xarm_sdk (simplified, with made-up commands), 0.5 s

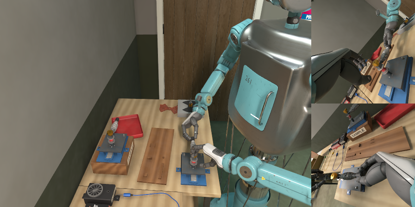R 293 -147 84, 15 94 -30, 80 -29 -52, 10, tips 15 32 124, 24 57 125, 6 58 125. L 341 32 124, 40 -44 -80, -36 73 -58, 32, tips 16 -23 124, 24 -71 125, 6 -71 125. Base. Camera 657 649 825, -20 -82 -53, -97 25 -3
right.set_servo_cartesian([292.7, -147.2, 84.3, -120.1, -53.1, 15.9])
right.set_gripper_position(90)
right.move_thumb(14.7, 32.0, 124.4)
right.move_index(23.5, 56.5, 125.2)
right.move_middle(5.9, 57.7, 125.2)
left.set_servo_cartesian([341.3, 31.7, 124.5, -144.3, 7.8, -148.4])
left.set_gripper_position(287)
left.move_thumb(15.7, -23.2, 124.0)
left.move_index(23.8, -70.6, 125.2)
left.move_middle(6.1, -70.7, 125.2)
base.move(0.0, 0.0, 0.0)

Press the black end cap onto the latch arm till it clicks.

right.set_servo_cartesian([297.1, -134.5, 84.4, -120.1, -53.1, 15.9])
right.set_gripper_position(0)
right.move_thumb(18.8, 62.2, 111.3)
right.move_index(20.4, 40.1, 118.1)
right.move_middle(5.4, 45.2, 118.7)
left.set_servo_cartesian([341.0, 31.6, 124.7, -144.3, 7.8, -148.4])
left.set_gripper_position(284)
left.move_thumb(16.0, -23.2, 124.0)
left.move_index(23.8, -69.9, 125.2)
left.move_middle(5.6, -70.4, 125.2)
